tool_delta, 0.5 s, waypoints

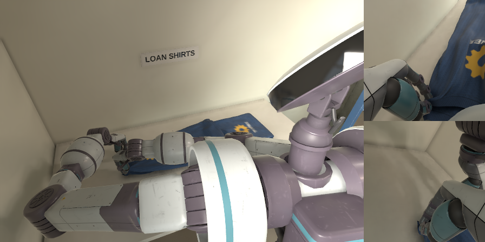R -307 917 746, 0 100 0, -76 -1 65, 0, tips 20 54 150, 26 66 153, 6 68 153. L -354 919 885, 0 100 -1, -20 -1 -98, 0, tips 26 -52 151, 36 -70 154, 6 -69 153. Base. Camera 959, 0 62 79, 100 1 0

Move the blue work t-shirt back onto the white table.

R501500500500500500500t506529486i503481491m500492496 L499501500t501470485i493522490m501510495 B497511500
